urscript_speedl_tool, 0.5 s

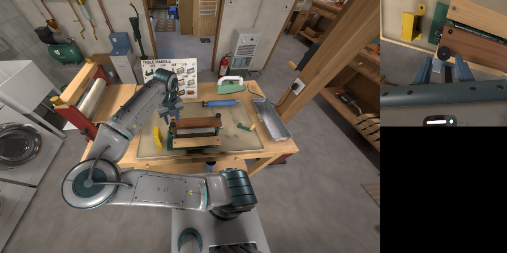R -90 491 395, -1 100 0, 89 1 45, 42. Base. Camera 740, 0 81 59, 100 0 0

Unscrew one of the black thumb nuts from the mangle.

speedl(in_tool([-0.001, 0.001, 0.071, -0.02, -0.01, 0.01]), a=5)
rq_move(159)
set_base([0.000, 0.000, 0.000])
